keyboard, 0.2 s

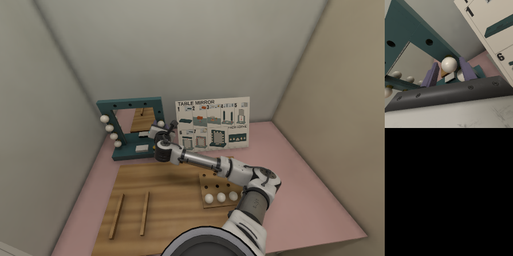R -160 468 544, -25 23 94, 86 50 10, 50. Base. Head 15 42. Camera 670, 0 67 74, 100 0 0

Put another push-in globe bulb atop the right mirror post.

> d2 s20
